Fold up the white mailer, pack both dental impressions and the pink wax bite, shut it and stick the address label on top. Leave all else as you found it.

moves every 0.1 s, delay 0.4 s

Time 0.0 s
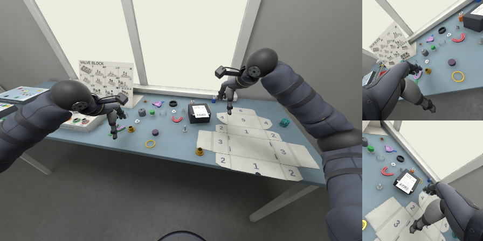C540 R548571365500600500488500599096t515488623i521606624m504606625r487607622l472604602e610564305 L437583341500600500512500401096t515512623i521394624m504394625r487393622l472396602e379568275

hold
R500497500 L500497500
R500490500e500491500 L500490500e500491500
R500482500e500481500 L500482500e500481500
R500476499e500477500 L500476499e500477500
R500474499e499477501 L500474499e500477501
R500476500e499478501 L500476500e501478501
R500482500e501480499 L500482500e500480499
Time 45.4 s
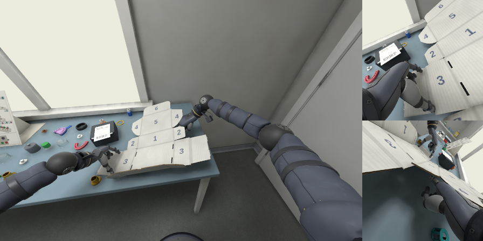C540 R508626374499600500402500482000t530583587i527646594m505541564r490537559l479538555e579575320 L419633332531595506517501401068t515511623i518401625m506455563r490458556l478458551e366578237

R530492506 L500479500t499506499i499494499m500503509r500502509l501502507
R511498502i500501499 L500491500
Lm500500507r500501505
Ri501500499 Lt500501500r500500502l500500502
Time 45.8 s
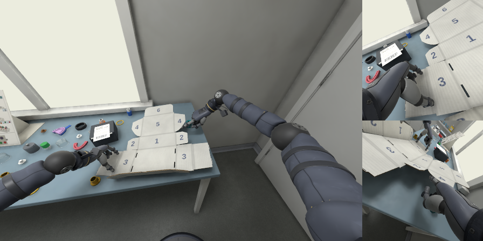C540 R530621381500600500400500491000t530583587i527647593m505541564r490537559l479538555e590570316 L419629331531595506518500402053t515499625i516408626m506455564r490458557l478459552e366575235

Ri500499502 Li500499500
Ri500497504
R501500500
R501499498
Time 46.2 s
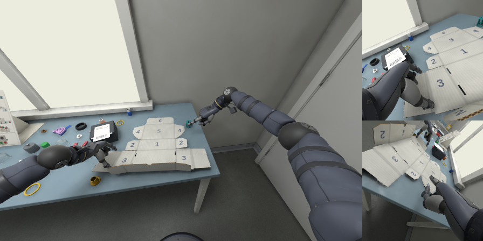C540 R535620382500600500400500492000t530583587i527647592m505541564r490537559l479538555e591570316 L419625331530595505518500402060t515505624i515402626m506457573r490460565l479460559e366574235

R501499497500501500500 L501501500
hold
R501501499 L501500500
hold
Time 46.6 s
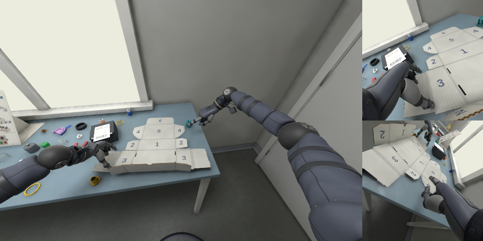C540 R535619382500600500400500492000t530583587i527644596m505541564r490537559l479538555e591570316 L419625331530595505518500402061t515504624i515401626m506457574r490459566l478460559e366574236

hold
hold
hold
R501500499
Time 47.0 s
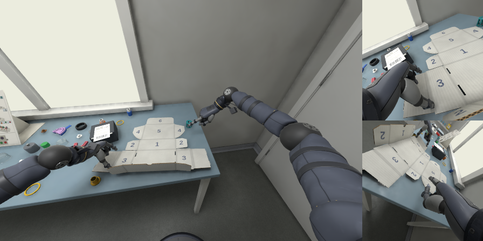C540 R535619381500600500400500493000t530583587i527644597m505541564r490537559l479538555e592570315 L419625331530595505518500402061t515504624i515401626m506457574r490459566l478460559e366575236

R501500498
R501500498
hold
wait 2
R500501496504505498500 L499506498501503500500
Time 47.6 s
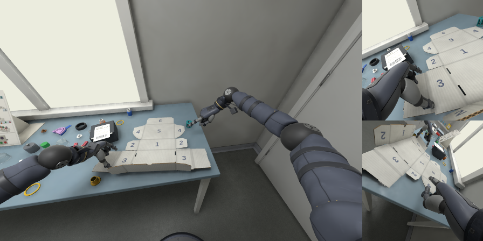C540 R536619381500600500400500493000t530583587i527644597m505541564r490537559l479538555e593570315 L419625331530595505518500402061t515504624i515401626m506457574r490459566l478460559e366575236

R499502491509511495500 L498512496501507500500
R499502488511514494500 L498515495500508500500
R498502488511514494500 L498514495500506500500
R496503489511513495500 L499516497500504499500
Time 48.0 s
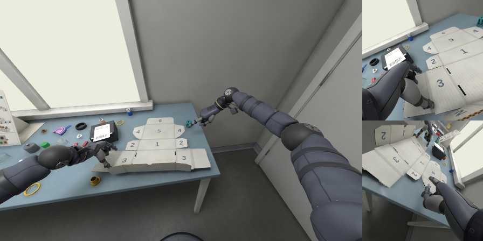C540 R536619380500600500400500494000t530583587i527644597m505541564r490537559l479538555e593570315 L419625331530595505517500402061t515504624i515401626m506457574r490459566l478460559e366575236

R495504489511513495500 L499518499
R495504488511514495500 L500519500500501500500
R495505488510514494500 L501524498
R494507490510513494500 L501525496
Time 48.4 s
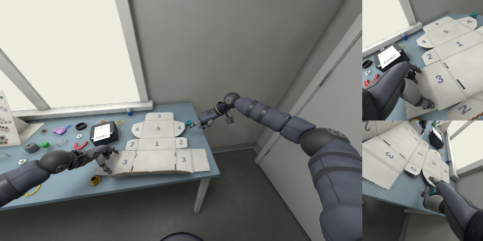C540 R535621376512598517402509516000t530583587i527644597m505541564r490537559l479538555e606568308 L419632329531595503507500400061t515505624i515401626m506457574r490459566l478460559e366574234

R492508492510513494500 L501526496t497495501
R491509492511514494500e497504502
R490508492511514494500 Lt496494501i500500499
R489508492511514494500
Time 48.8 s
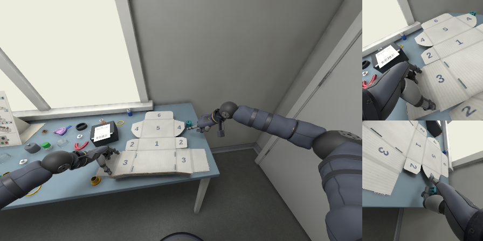C540 R534622372524593529408512537000t530583587i527644597m505541564r490537559l479538555e609568306 L417633331531595502506501400064t517508624i515402626m506457574r490459566l478460559e365576236

R490508493510513495500 Lt495493501
R493505497506508497500
R497502501502503498500 Lt495492501
Lt494492501i500501501
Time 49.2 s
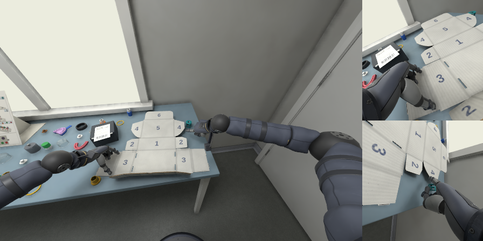C540 R531625368536586536417512554000t530583587i527644597m505541564r490537559l479538555e607569307 L417633331531595502505501400064t517508624i515401625m506457574r490459566l478460559e365576236

Lt494491501i500502501
Lt494491501
Lt493490502
R498502504
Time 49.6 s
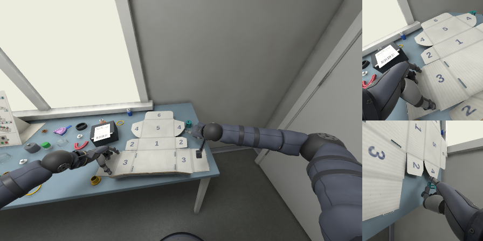C540 R530626366543581539423510563000t530583587i527644597m505541564r490537559l479538555e603573309 L418633331531595502506500400064t517507624i515401624m506457574r490459566l478460559e366576236

R497502505 Lt493489501
R496502505 Lt492489501i500503501
hold
Lt492488501
hold
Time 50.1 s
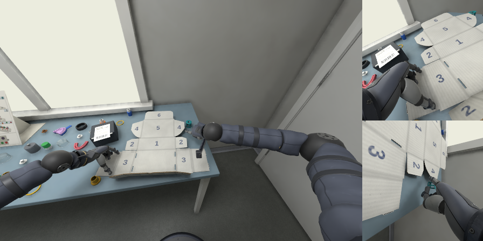C540 R530626366543581539423510563000t530583587i527644597m505541564r490537559l479538555e603573309 L418633331531595502506500400063t517507624i515401625m506457574r490459566l478460559e365576236

Lt492487501
R498507504 Li500504501
R496515504 Lt491487501
R495520504 Lt491486501
R494521505 Li500505501
R491516508500499500500 Li501505501
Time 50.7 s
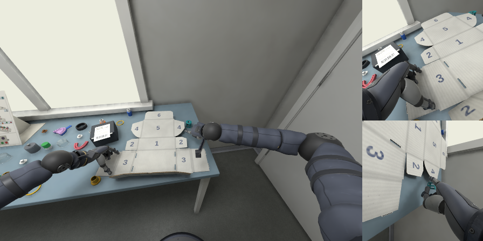C540 R529626367543581539423510563000t530583587i527644597m505541564r490537559l479538555e603573309 L418633331531595502506500400063t516507624i515400625m506457574r490459566l478460559e365576236

R485509512501497501500 Lt491485501
R483503515502496503500 Li501506502
R484501516501495505500
R488500514501493509500
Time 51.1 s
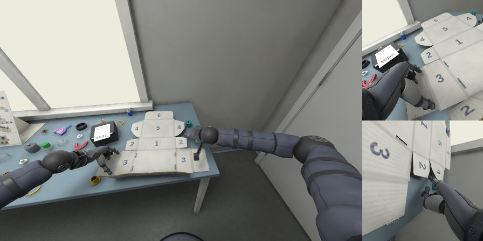C540 R528634368543582539423510563000t530583587i527644597m505541564r490537559l479538555e601577310 L418633331531595502506500400063t516506624i514400625m506457574r490459566l478460559e365576236

R492499512501491513500i500502497 Li501507501
R495500510500490515500i500503495e517496490 Lt490484501
R495499510499489515500i501503495
R494500510497489514500
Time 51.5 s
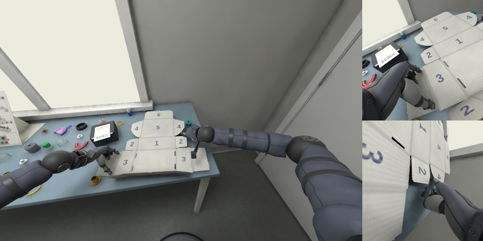C540 R521634373535583543419505558000t530583587i527643597m505541564r490537559l479538555e597579311 L418633331531595502506500400063t516506624i515400626m506457574r490459566l478460559e366576236

R492502508494488514500i500499501 Li501508501
R491503507494489513500i499496505
R492502506494491511500i499497505 Lt490483501
R492503504494492509500i499497505
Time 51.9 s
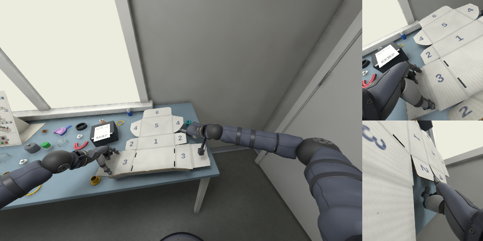C540 R518633376507589546411485543000t530583587i527646593m505541564r490537559l479538555e604577307 L418633331531595502506500400063t516506624i515400625m506457574r490459566l478460559e365576236

R493502506495494507500i499497504e495489506 Li502509502
R493503506496494507500e496503502 Li501510502
R493503504495494507500i500503495e497515499 Lt489482501
R492502504495493506500i501504495e497523496 Li501510503
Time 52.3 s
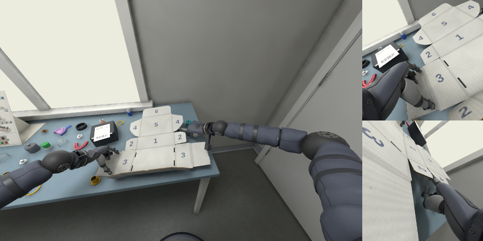C540 R515634377488591539409474533000t530583587i527643597m505541564r490537559l479538555e604572309 L418633331531595502506500400063t516507624i515400624m506457574r490459566l478460559e365576236

R490501503494491507500i501503495
R488501502492488508500i502504494 Li501511503
R488501502491486508500i502504495 Lt489481501
R486500502490486508500i502502498
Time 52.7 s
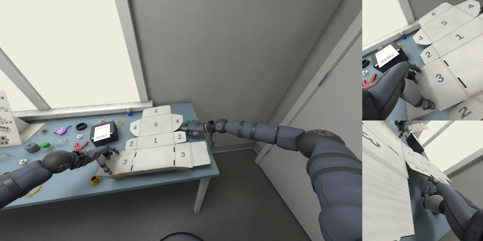C540 R512634379475592530409467526000t530583587i526643597m505541564r490537559l479538555e602574310 L418633331531595502507500400063t515507624i515400625m506457574r490459566l478460559e365576236

R487494496492486505500i500497504 Li502511502
R489485489494485500500i499497505
R491479486497484495500i498497505 Li502511501
R492480486499484492500i498497504
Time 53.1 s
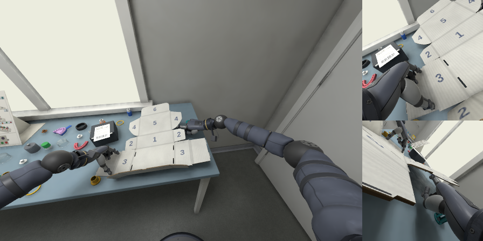C540 R508633378461591515410459515000t530583587i528647592m505541564r490537559l479538555e597583310 L418633331531595502507500400063t515507624i515401626m506457574r490459566l478460559e365576236

R492484486500483491500i501498502e490478513
R491487487500482491500i506503495 Lt490481502
R493491494500487493500i507503495
R496498499i507503495
